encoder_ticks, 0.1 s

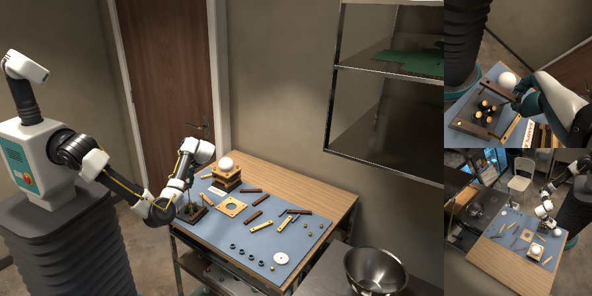R joints 15 40 109 80 -102 -59, 399 -295 135, 0 -1 -100, 9 100 -1, 12, tips 15 34 124, 24 60 125, 6 61 125, -10 42 56, -22 41 51. Torso joints 443. Base. Camera -541 -1078 983, 74 47 -48, 51 -86 -5
2213,2505,3287,2963,885,1380,12,15,34,124,24,60,125,6,61,125,-10,42,56,-22,41,51,443,0,0,2048

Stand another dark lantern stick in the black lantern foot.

2205,2502,3288,2950,890,1373,0,16,44,121,23,55,123,6,56,123,-11,42,57,-21,42,52,443,0,0,2048
